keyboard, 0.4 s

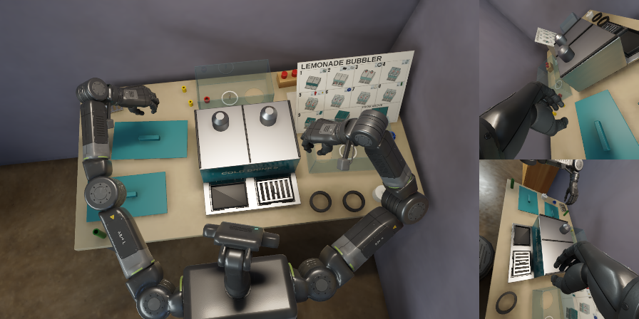R 225 991 417, 6 100 -3, -88 7 47, 14, tips 15 32 124, 21 61 125, 4 62 125, -13 62 121, -28 64 109. L -312 1128 619, 6 99 12, -96 9 -27, 22, tips 15 -28 124, 21 -65 126, 4 -66 126, -12 -66 122, -28 -68 109. Base. Camera 1343, 1 93 36, 100 -1 0

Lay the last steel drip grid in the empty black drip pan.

R> d1 L> x1 B 75 91 0.1
